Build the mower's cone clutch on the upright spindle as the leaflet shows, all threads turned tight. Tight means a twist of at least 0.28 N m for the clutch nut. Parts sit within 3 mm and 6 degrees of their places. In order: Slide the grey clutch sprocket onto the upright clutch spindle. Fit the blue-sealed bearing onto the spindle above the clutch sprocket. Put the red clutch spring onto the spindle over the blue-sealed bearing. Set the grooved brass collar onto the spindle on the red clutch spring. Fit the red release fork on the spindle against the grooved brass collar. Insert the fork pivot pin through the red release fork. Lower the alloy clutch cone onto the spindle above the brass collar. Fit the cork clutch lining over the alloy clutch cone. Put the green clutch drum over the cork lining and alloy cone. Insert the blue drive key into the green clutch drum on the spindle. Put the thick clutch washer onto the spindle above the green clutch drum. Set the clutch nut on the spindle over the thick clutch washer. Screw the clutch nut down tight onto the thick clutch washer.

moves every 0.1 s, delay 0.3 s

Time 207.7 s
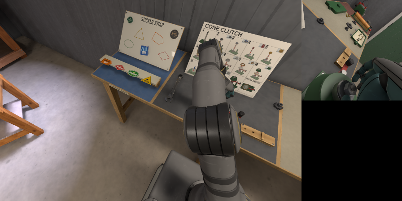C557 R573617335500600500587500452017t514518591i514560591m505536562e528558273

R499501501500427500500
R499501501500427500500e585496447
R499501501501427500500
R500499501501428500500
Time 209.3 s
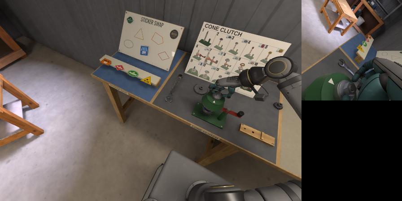C555 R574614336500600500408500540017t514518591i514560591m505536562e610584251

hold
hold
hold
hold
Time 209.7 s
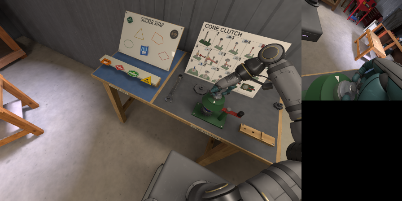C557 R572618335499600500401499488017t514518591i514560591m505536562e606592266

Rt500503500i500497500
Rt500505500i500495500
hold
Ri500495500
Rt500502500i500495500
Rt500502500i500495500
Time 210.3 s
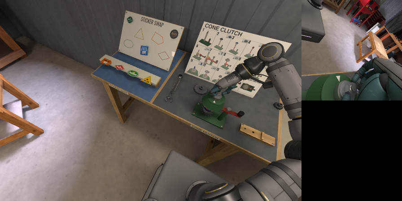C555 R574614336500600500401500487014t514520591i514558592m505536562e606589267

Rt500502500i500495500
Rt500499499i500499499
Rt501502498i501496497m500500499
Rt500506497i501494496m500500497
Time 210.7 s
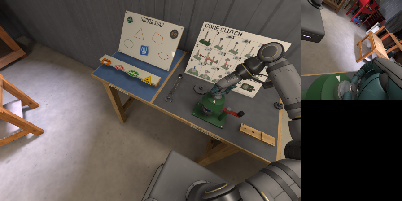C555 R574614336500600500401500487008t514523591i515552592m505536562e606589267

R500500500500503500500i501493497
R501499500500516500500t500507498i501492497m500500497
R501499500500532500500m500500497e512496470
R501499500500550500500
R501499500500562500500t501507497m500500497
R501499500501569501500e503470437
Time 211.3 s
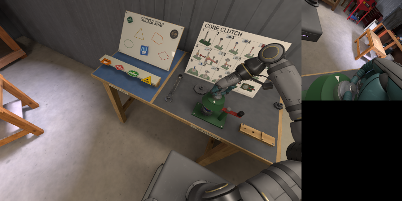C555 R574614336500600500400500496007t514524590i515552591m505536559e606588266

R501500500501572501500
R501499500501573501500m500500498
R501500500501573501500e454429456
R501499499501572501500
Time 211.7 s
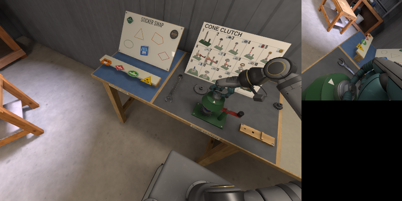C555 R574614336501600500420501560007t514525590i515552592m505537556e610583250

R501500499501572501500
R501501499501572501500i502491495m500501499
R500502499501573501500
R500503499501573500500
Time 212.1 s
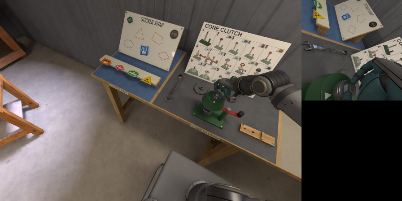C557 R572617335501600500487501599007t515525590i515552592m505537554e598565234

R500503499500574500500
R501503499500574499500
R500502499500574499500
R500501499501573499500e421520559
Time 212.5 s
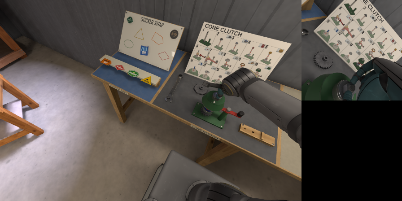C557 R573617335499600500563501578007t515525590i515552592m505538553e567546237

R500501499501573499500
R500502499500573499500e455538565
R500502499500572500500
R500502499499566500500
